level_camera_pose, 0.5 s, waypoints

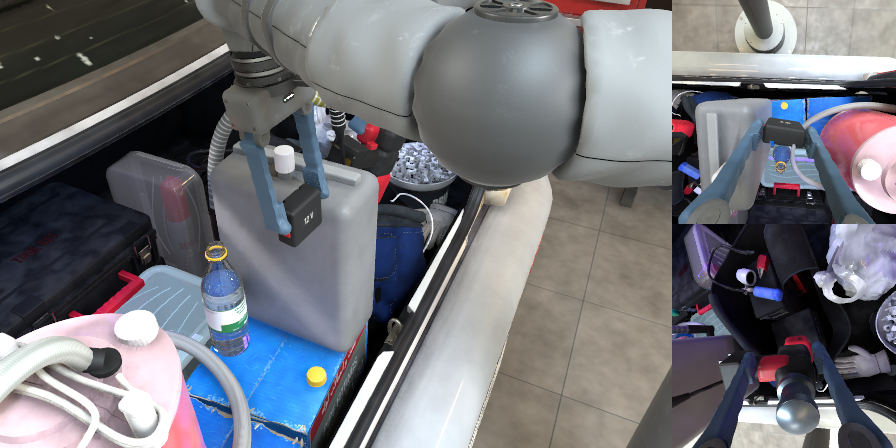R 65 532 986, -44 89 -14, 52 38 76, 87. L -49 412 566, 15 99 -5, -56 5 -83, 63. Camera 922, 0 62 79, 100 0 0
R516633497456589486552538576087 L488603392515599495444505417063

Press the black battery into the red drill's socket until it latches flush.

R524613494459591491552532579070 L495593404498599484402501519050
